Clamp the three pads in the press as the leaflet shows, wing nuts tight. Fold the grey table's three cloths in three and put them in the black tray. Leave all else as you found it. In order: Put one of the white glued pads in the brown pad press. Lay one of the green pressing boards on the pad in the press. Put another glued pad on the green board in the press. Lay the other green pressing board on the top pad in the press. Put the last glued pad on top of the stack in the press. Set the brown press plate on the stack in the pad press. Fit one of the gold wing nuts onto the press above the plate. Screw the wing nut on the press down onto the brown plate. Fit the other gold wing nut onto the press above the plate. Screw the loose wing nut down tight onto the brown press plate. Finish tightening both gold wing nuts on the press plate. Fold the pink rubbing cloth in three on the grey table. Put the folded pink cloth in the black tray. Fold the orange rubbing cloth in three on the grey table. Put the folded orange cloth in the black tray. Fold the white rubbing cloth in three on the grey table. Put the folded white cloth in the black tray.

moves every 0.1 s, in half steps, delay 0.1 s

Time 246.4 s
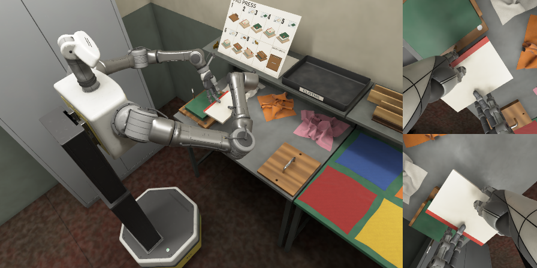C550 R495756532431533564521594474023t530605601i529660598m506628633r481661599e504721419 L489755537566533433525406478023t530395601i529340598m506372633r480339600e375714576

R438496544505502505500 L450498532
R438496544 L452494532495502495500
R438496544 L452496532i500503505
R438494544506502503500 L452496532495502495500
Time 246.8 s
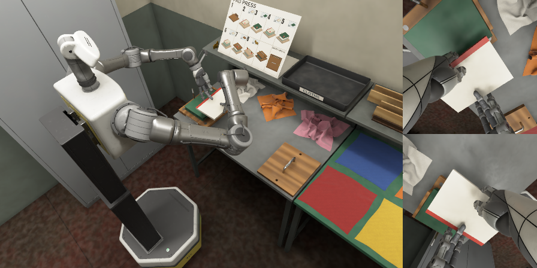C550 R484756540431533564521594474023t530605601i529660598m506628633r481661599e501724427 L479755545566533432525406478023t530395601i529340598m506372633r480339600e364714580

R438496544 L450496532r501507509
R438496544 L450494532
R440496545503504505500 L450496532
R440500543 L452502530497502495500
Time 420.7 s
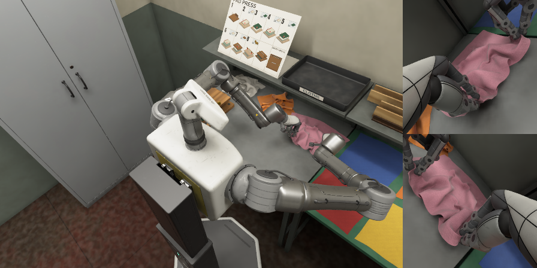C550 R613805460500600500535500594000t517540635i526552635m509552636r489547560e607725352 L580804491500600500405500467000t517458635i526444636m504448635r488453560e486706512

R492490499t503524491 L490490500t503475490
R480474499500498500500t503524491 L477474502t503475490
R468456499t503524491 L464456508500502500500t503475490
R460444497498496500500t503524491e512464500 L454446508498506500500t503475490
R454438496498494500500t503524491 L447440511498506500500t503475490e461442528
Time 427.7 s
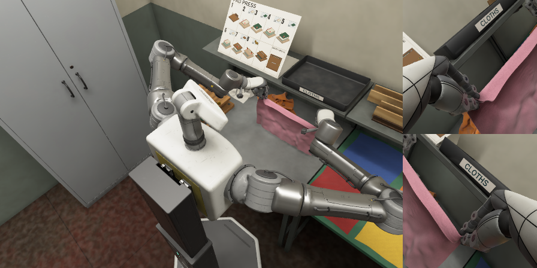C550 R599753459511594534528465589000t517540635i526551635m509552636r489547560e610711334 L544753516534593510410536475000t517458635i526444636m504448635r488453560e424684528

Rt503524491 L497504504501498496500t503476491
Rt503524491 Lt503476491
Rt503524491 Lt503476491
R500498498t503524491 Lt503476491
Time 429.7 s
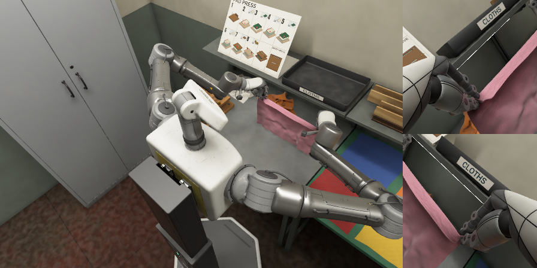C550 R599753460511593536529462588000t517540635i526551635m509552636r489547560e609713333 L544753516536593511411537474000t517457635i526443636m504448635r488453560e423686528

Rt503524491 Lt503476491
Rt503524491 Lt503476490
Rt503524491 Lt503476490
Rt503524491 Lt503476491
Rt503524491 Lt503476491
R497500493t503524491e502492500 L494500497t503476491
R488508486498500500500t503524491 L488510488t503476491
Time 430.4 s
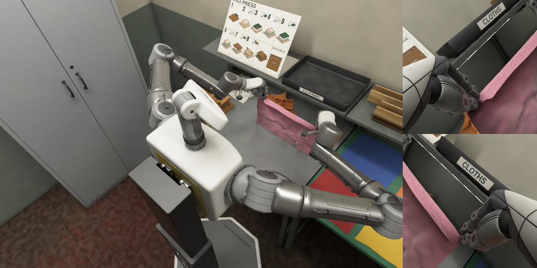C550 R599753459511593536529462588000t517540635i526551635m509552636r489547560e610712333 L544753516536593511411537474000t517457635i526443636m504448635r488453560e423686528

R480518476t503524491 L479518478500500502500t503476491e496506501
R473526469496498501500t503524491 L473526469499500504500t503476491e498506502
R469530464496498501500t503524491 L469530464499500504500t503476490
R468534462494500501500t503524491 L468534462497500506500t503477490
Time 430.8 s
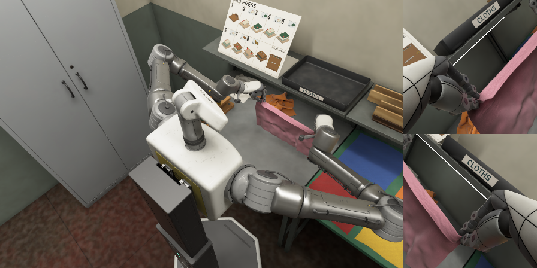C550 R595758455511593534528464589000t517540635i526551635m509552636r489547560e608714329 L540758512534593510410536474000t517457635i526443636m504448635r488453560e422688528

R468540462493500503500t503524491 L468538462497502508500t503477490
R468540464493498503500t503524491 L469540464499502508500t503476491
R469542464491498503500t503524491 L469542464499502508500t503476491
R469542464491498503500t503524491 L469542464498502510500t503476491
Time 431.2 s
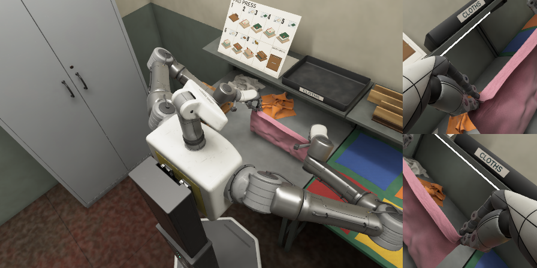C550 R589765448509595531529468590000t517540635i526551635m509552636r489547560e607718326 L534765505531595509409532474000t517457635i526443636m504448635r488453560e421692528

R469542466491498503500t503524491 L469542464498502510500t503476491e506514501
R469542464489498502500t503524491 L469542464498502510500t503476491e508514501
R469542464489498502500t503524491 L469542464496502510500t503476491e508520499
R469542464491498503500t503524491 L469540464497502508500t503476491e504524499
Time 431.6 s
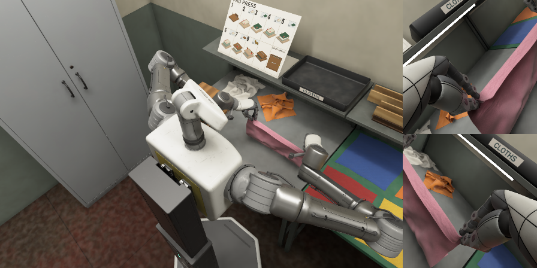C550 R582775440507597524528475593000t517540635i526551635m509552636r489547560e604722322 L527775497524597507406525475000t517457635i526443636m504448635r488453560e422697528

R471540467491498503500t503524491 L469540464499502508500t503476491
R471542465491498503500t503524491 L469542464498502510500t503476491
R471542465491496503500t503524491e491510490 L471542467498502510500t503477490
R471544467491496503500t503524491e493510493 L471544467498504510500t503477490
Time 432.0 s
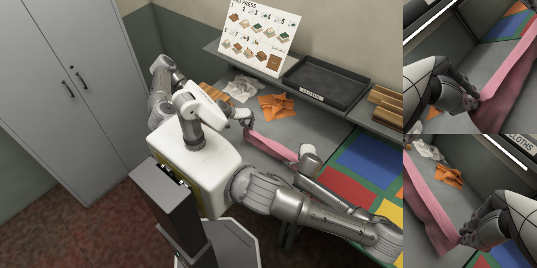C550 R576784433505598518527481594000t517540635i526552635m509552636r489547560e602726319 L521784490518598505405519476000t517457635i526443636m504448635r488453560e423703527

R471544467491496503500t503524491 L471544467499504508500t503477491
R471546469491496503500t503524491 L471546469499504508500t503476491
R471546469491494503500t503524491 L471546469499504508500t503476491
R473546469491494503500t503524491 L471546469498506510500t503476491e513524496
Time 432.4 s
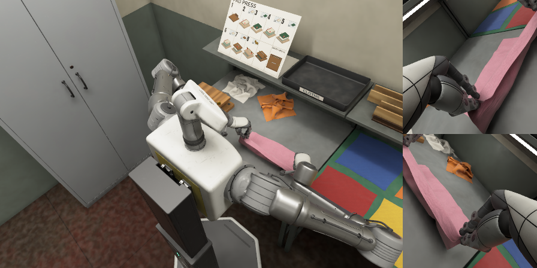C550 R570794426503599513525487596000t517540635i526552635m509552636r489547560e600730317 L516793483513599503403513478000t517457635i526443636m504448635r488453560e423709526

R475544469492494501500t503524491 L472544471499506508500t503477491e511520498
R475544469492494501500t503524491 L474542471499506508500t503477491
R474540471492496501500t503524491 L476540474499504508500t503477491
R478536476491496503500t503524491 L477536478499504508500t503476491
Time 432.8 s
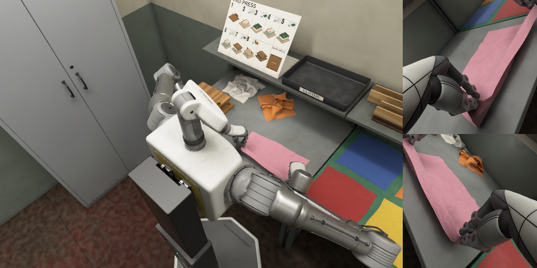C550 R565803420502600507521492597000t517540635i526552635m509552636r489547560e597734315 L510803476507600502402507482000t517457635i526443636m504448635r488453560e425715525

R483532479494496501500t503524491 L479534480499504506500t503476491
R487530482494498501500t503524491 L483528483499502506500t503477491
R486526486494498501500t503524491 L486524487499502506500t503477491
R489520490494498501500t503524491 L489520492499500506500t503477491
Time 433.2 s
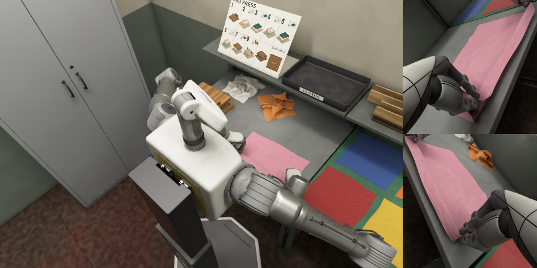C550 R561810416501600503519497598000t517540635i526552635m509552636r489547560e595737314 L506809472503600501401503484000t517457635i526443636m504448635r488453560e426719524

R495514493t503524491 L493516495499500506500t503477491
R499508496t503524491 L496508497t503477491
R500502498498500500500t503524491 Lt503477491
Rt503524491 L498500502t503477491
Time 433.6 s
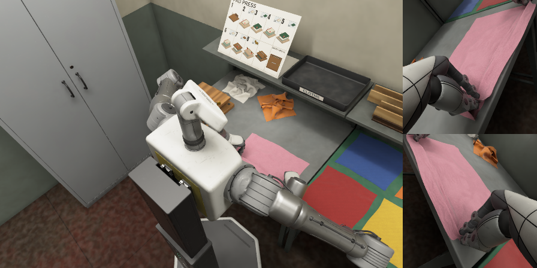C550 R560812415500600501519499598000t517540635i526552635m509552636r489547560e595738314 L505812471500600500401500484000t517457635i526443636m504448635r488453560e427720524

Rt503524491 Lt503477491
Rt503524491 Lt503477491
Rt503524491 Lt503477491
Rt502518493i498495498m498496496r500499502 Lt502484493i498508497m502505496r500501501
Rt500502497i500509501m499509499r500498505 Lt499500497i500493500m502492499r501501505
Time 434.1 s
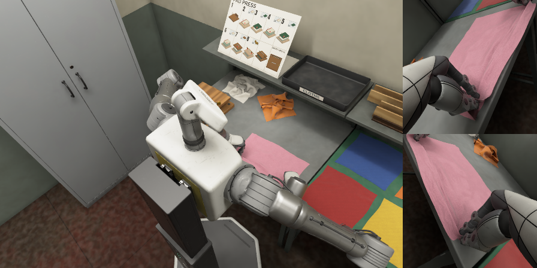C550 R560813415500600500519500598000t517540635i526552635m509552636r489547560e595738315 L505812471500600500401500484000t517457635i526443636m504447635r488453560e427720524

Rt498488499i500520501m500518500r500496508 Lt498515499i500484499m502484499r501503509
Rt497483499i500518499m499521500r500499507 Lt497519500i499484500m501479500r500502508
Rt497484501i499516500m499516501r500499506 Lt497517501i499486499m501483501r500501506
Rt499493500i499508499 Lt499507500i499494500m501492501
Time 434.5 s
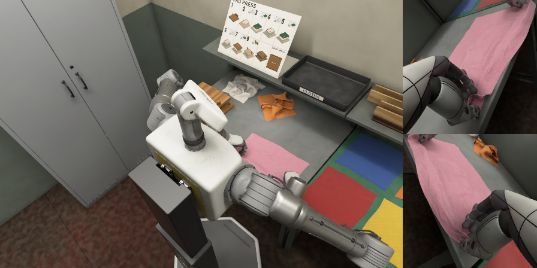C550 R560813415500600500519500598026t515529634i527571635m508572635r489544568e595737315 L505813472500600500401500484027t515471634i526428636m506429635r489456569e427720524

Ri499503500m500502500 Lm500498500
Rr500500501
Li500501500
hold
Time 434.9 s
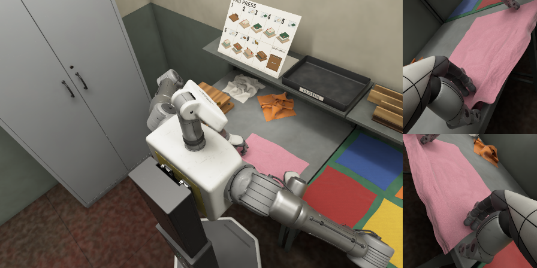C550 R560813415500600500519500598035t514525634i526576635m507576635r489544571e595737315 L505812472500600500401500484034t514475634i525424636m507424635r489456571e427720524

hold
hold
hold
hold
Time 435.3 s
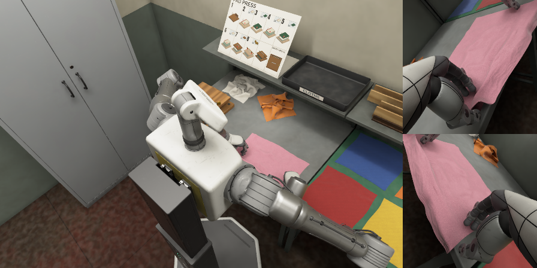C550 R560812415500600500519500598035t514525634i526576635m507576635r489544571e595737315 L505812472500600500401500484034t514475634i525425636m507424635r489456571e427720524

hold
R498498498
R499490496 L494492499
R499478492e511480498 L490484498e499486504
R503464496500496500500 L492474497500498500500e501482504
R509456506500492500500 L501468494500496500500e507482505
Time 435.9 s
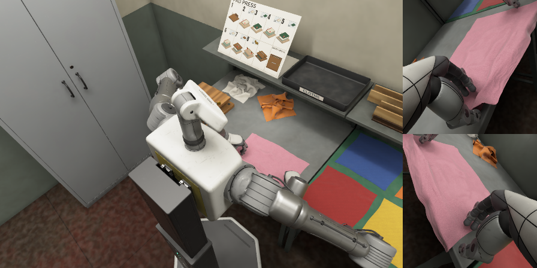C550 R561809414500600500518500598035t514525634i526576635m507576635r489544571e597734315 L504810471500600500401500483034t514475634i525425636m507424635r489456571e426718525

R517446517500488500500 L512460490500492500500e517486505
R522440526500484500500 L520456487500490500500e528488505
R530450541500482502500 L529454485500488500500e538490504
R535468557500482500500 L535452484500486500500e548492502
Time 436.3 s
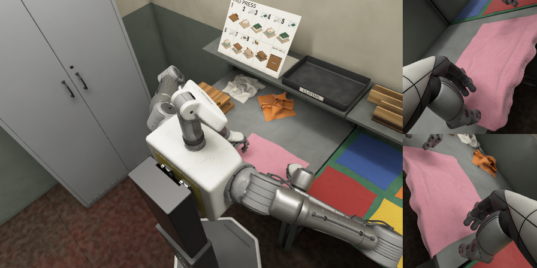C550 R565798420500600500507500600035t514525634i526576635m507576635r489544571e603723319 L508801469500600500403500477034t514475634i525425636m507424635r489456571e431715526

R537484567500482500500 L543464483500482500500e559504498
R537494571500482500500 L554478483502478500500e572520492
R536498573500484500500 L556492481502476500500e577528487
R537500571502484500500 L556498483502478500500e574528482
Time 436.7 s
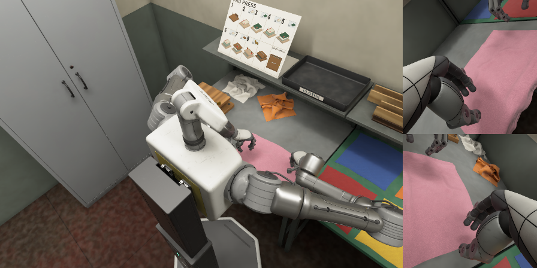C550 R573797434500600499494501600035t514525634i526576635m507576635r489544571e608717333 L519796466499600500407499463034t514475634i525425636m507424635r489456571e444718524

R533500566502486500500 L551500484500480498500e564522482
R530498560500486500500 L545500485500482498500
R526498553500488500500 L538500488502484498500
R523498546502490498500 L534500490502486500500
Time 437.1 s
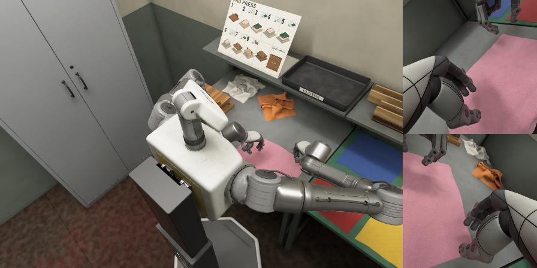C550 R580797447499600500484500599035t514525634i526576635m507576635r489544571e611712346 L529797463500600500413500451034t514475634i525425636m507424635r489456571e456723520

R518498538502492498500 L530500491500486500500
R513498531500492500500 L526500492500490500500
R509498520 L515500494500494498500
hold
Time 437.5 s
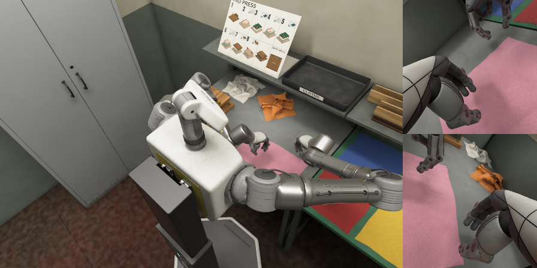C550 R584797454500600500479500598035t514525634i526576635m507576635r489544571e612708353 L534797462500600500417500444034t514475634i525425636m507424635r489456571e462726518

hold
hold
hold
B496495500
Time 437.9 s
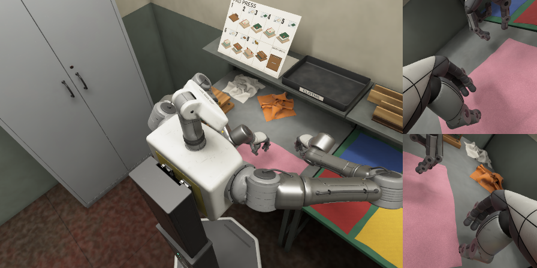C550 R584797454500600500479500598035t514525634i526576635m507576635r489544571e612708353 L534797462500600500417500444034t514475634i525425636m507424635r489456571e462726518

B488484499
B479471498
B472461498
B468455497
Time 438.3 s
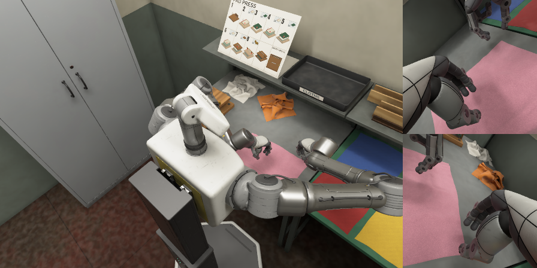C550 R586797442500600500480500598035t514525634i526576635m507576635r489544571e613708340 L536797450500600500417500444034t514475634i525425636m507424635r489456571e465726505

B467454497
B470458498
B476466499
B484478499
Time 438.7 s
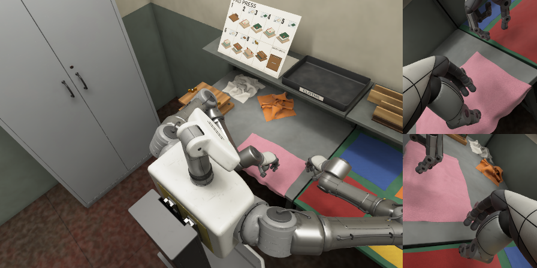C550 R590797419500600500480499598035t514525634i526576635m507576635r489544571e617709318 L541797427500600500417500445034t514475634i525425636m507424635r489456571e469726484

hold
hold
hold
hold
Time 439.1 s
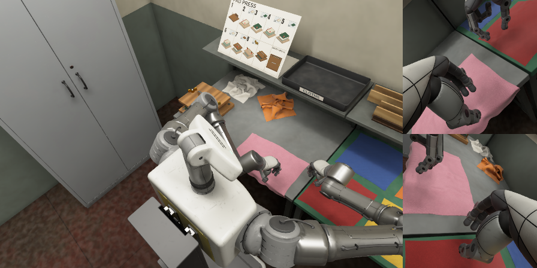C550 R590797417500600500480500598035t514525634i526576635m507576635r489544571e617709316 L541797426500600500417500445034t514475634i525425636m507424635r489456571e469726481

hold
hold
hold
hold
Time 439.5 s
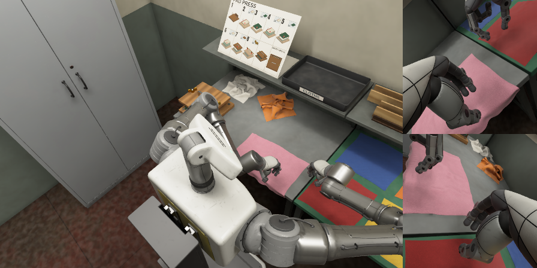C550 R590797416500600500480500598035t514525634i526576635m507576635r489544571e617709315 L541797424500600500416500445034t514475634i525425636m507424635r489456571e469726481

R497502518500496500500i500499500m500499500 L498500502500496500500i500501499
R496504534500490500500 L500500500500494500500t500499500i500502499
R496506546500486500500t500506499i500497499m500497499r500500499 L502500498500492500500t500493499i500505499m500503499r500500499
R495508554500484498500t500501500i500499500m500499500r500499500 L502502498500490500500t500499500i500499500m500499500r500501500
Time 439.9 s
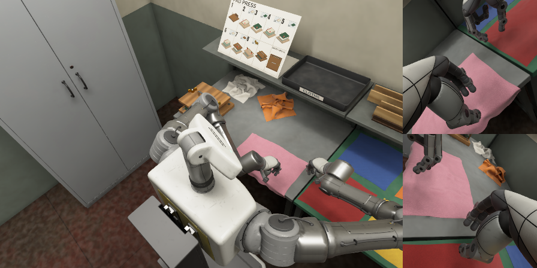C550 R590798422499600500474500597032t515526634i526574635m507575635r489544571e617707323 L541797425500600500419500442031t515473634i525427635m507425635r489456571e470727481

R494508562500482498500t500502500i500498500m500499500r500499500 L501502496500490500500t500493499i500502500m500503500r500500499
R493510566500482500500t500507499i499496499m499496499r500500498 L503500496500490500500t500502501i500498501m500500501r500500501
R493510566500480500500t500499500i499500500m499500500r500501500 L502500498500488498500
R495510564500482498500t500498501i500502501e463442626 L502502498500488500500
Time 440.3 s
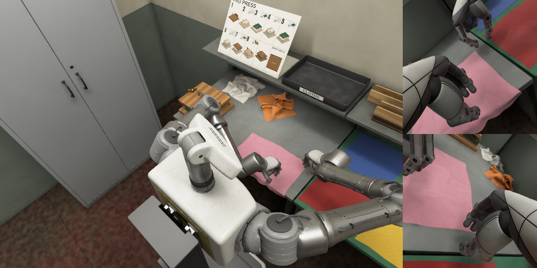C550 R589801436499600500461500592024t515531633i525571635m506572634r489543570e613699343 L542798424500600500423500436029t515471634i525426636m507426635r489456571e472730479

R498514560501486496500i501503501m500503501e460468605 L502502498500488500500
R495520554500490498500e466510571 L502502498500488500500
R491522543500492500500e475542542 L503502496502490500500
R490524533500494500500 L505500495502490500500
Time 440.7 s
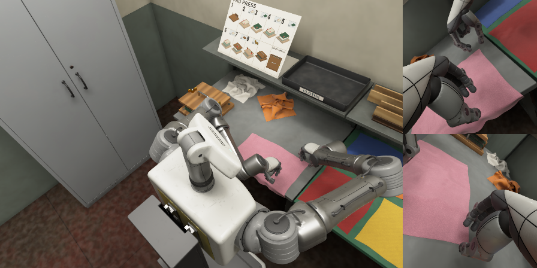C550 R588805447500600500454500589031t515527634i526574636m506574635r489544571e607699358 L543799424500600500429500430030t515472635i525426636m507426635r489456572e474732477

R494522525500494498500 L505500495500490500500
R493522519 L502502498500490500500
R496518512 L500502498500492500500
R497516506500500500500 L500500498500492500500
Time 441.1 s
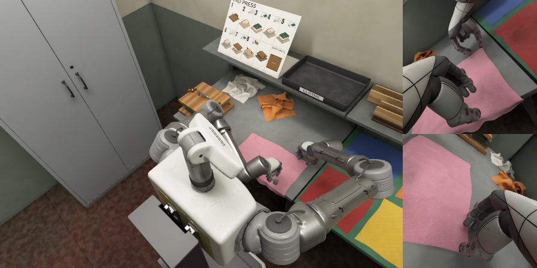C550 R587810452500600500451500587031t515527634i526574636m506574635r489544571e604707361 L544799424500600500434500425030t515472635i525426636m507426635r489456572e475734475

R498514498 L500500498500494500500
R498510498 L503500496500494500500
R498508498 L503500496500494500500
R496508497 L500500498502494500500
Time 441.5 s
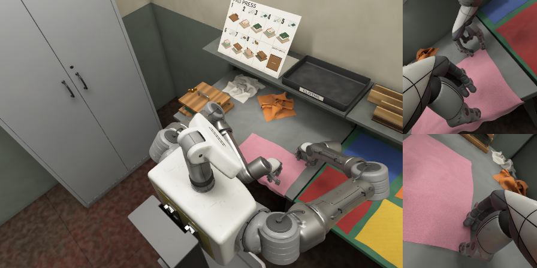C550 R588813452500600500451500587031t515527634i526574636m506574635r489544571e603710361 L545799424500600499438499422030t515472635i525426636m507426635r489456572e476736474

Le508496499
hold
R498502498m501500500
Ri500501500
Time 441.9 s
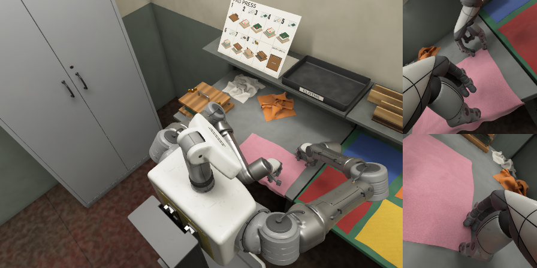C550 R588813452500600500451500587031t515527634i526574635m507574635r489544571e603710361 L545799424500600500439500421030t515472635i525426636m507426635r489456572e477736474

Rt501503500i500498500m500498500
Rt501506500i500495500m500495500
R498504498
Rt501505500i500495500m500495500
Rt501505500i500495500m500495500
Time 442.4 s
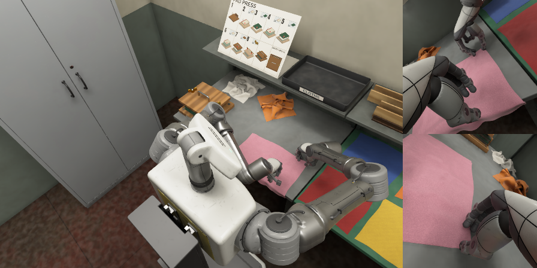C550 R588813453500600500451500587022t515532634i526569635m507570635r489544571e603711361 L545799424500600500439500421030t515472635i525426636m507426635r489456572e477735474

Rt501505500i500495500m500495500
Rt501505500i500495500m500495500
Rt501505500i500495500m500495500
Rt501505500i500495500m500495500
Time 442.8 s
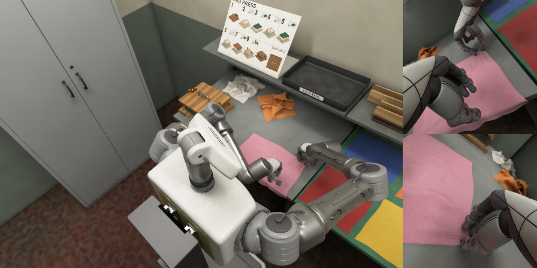C550 R588813453500600500451500587011t516537635i526563635m507564635r489544571e603711361 L545799424500600500439500421030t515472635i525426636m507426635r489456572e477735474

Rt501505500i500495500m500495500
Rt501505500i500495500m500495500
Rt501505500i500495500m500495500
Rt501506500i500494500m500495500
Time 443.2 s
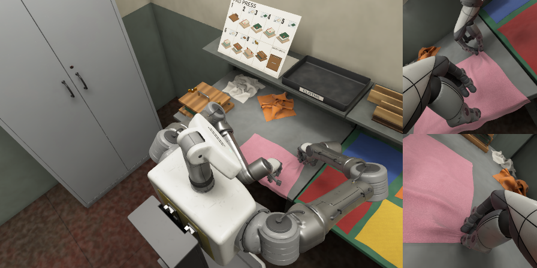C550 R588813453500600500451500587000t517541635i526558636m507558636r489544571e603711361 L545799424500600500439500421030t515472635i525426636m507426635r489456572e477735474

Rt501507500i499493499m500494500
Rt501507498i499495499m499497499
Rt502516494i497492497m499492496r500500498
Rt503524490i496488495m498488493r500500497
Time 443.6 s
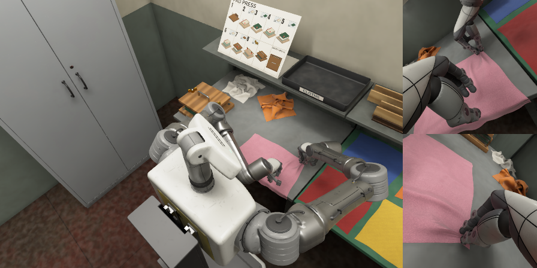C550 R588813453500600500451500587000t517542636i526554636m507555636r489544571e603710361 L545799424500600500439500421030t515472635i525426636m507426635r489456572e477735474

Rt503526490i496489495m499488494r500500497
Rt503526490r500500497
Rt503526490r500500497
Rt503526490r500500497
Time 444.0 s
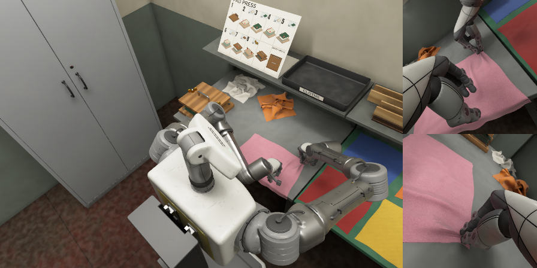C550 R588813453500600500451500587000t517542635i525552635m507552635r489544567e603710361 L545799424500600500439500421030t515472635i525426636m507426635r489456572e477735474

Rt503526490r500500497
Rt503526490r500501497
Rt503526490r500501497
Rt503526490r500501497
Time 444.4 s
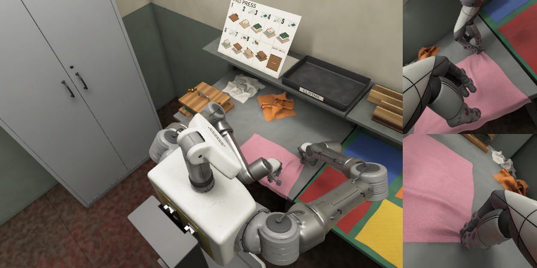C550 R588813453500600500451500587000t517542636i525552635m508552635r489545563e603711361 L545799424500600500439500421030t515472635i525426636m507426635r489456572e477735474

R497500495t503526490r500501498 L504502499500496500500
R496496497t503526490 L512504498500490500500
R502490502t503526490r500501499 L519508497500484498500
R507486507t503526490 L521508495500482498500
